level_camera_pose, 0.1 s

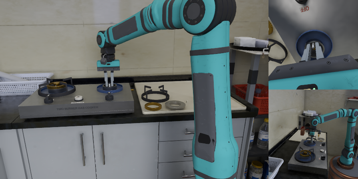R -133 296 1038, 0 100 0, -100 0 -10, 16. Camera 402, 0 30 95, 100 2 0
R467574510500600500400500490016

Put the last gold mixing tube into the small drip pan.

R467570510500600500400500490016
